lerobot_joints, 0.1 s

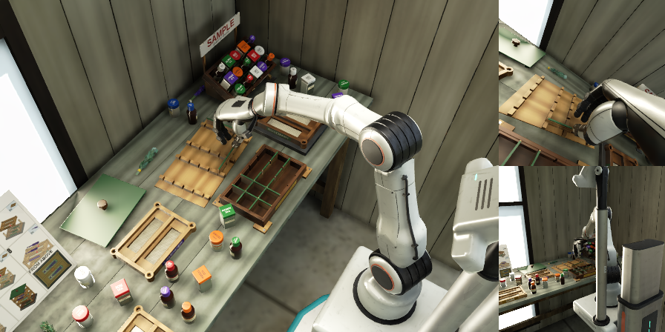R joints 21 16 105 25 27 -52, 686 -169 124, 7 -1 -100, 100 -3 7, 13, tips 21 49 177, 34 84 178, 9 84 178, -14 57 94, -30 55 85. Torso joints 447. Base. Camera 60 653 1288, 35 -52 -78, -83 -55 -1
{"j1.pos": 21.3, "j2.pos": 15.7, "j3.pos": 104.5, "j4.pos": 25.5, "j5.pos": 27.5, "j6.pos": -52.2, "grip.pos": 10, "thumb_x.pos": 21.4, "thumb_y.pos": 49.3, "thumb_z.pos": 176.7, "index_x.pos": 34.0, "index_y.pos": 84.0, "index_z.pos": 177.8, "middle_x.pos": 9.0, "middle_y.pos": 83.8, "middle_z.pos": 177.9, "ring_x.pos": -14.1, "ring_y.pos": 56.8, "ring_z.pos": 93.7, "little_x.pos": -30.0, "little_y.pos": 55.4, "little_z.pos": 84.7, "t1.pos": 447.4, "forward.pos": 0.0, "left.pos": 0.0, "turn_left.pos": 0.0}

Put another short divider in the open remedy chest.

{"j1.pos": 22.6, "j2.pos": 18.9, "j3.pos": 102.0, "j4.pos": 32.2, "j5.pos": 30.7, "j6.pos": -64.9, "grip.pos": 10, "thumb_x.pos": 20.7, "thumb_y.pos": 49.0, "thumb_z.pos": 176.8, "index_x.pos": 34.0, "index_y.pos": 83.9, "index_z.pos": 177.8, "middle_x.pos": 8.6, "middle_y.pos": 83.6, "middle_z.pos": 177.8, "ring_x.pos": -14.2, "ring_y.pos": 57.0, "ring_z.pos": 93.8, "little_x.pos": -29.8, "little_y.pos": 55.3, "little_z.pos": 84.4, "t1.pos": 447.4, "forward.pos": 0.0, "left.pos": 0.0, "turn_left.pos": 0.0}
